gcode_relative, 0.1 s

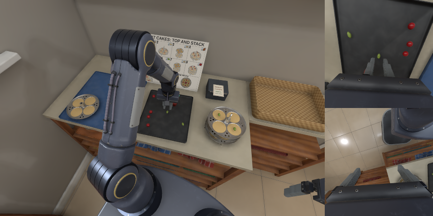R 243 -315 266, 0 0 -100, 0 100 0, 110. L 496 235 60, 0 0 -100, -28 96 0, 24. Base. Head 27 54. Camera 37 33 739, 52 27 -81, 45 -89 0

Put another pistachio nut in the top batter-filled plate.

T2 G91 G1 X0.0 Y-0.3 Z-3.4
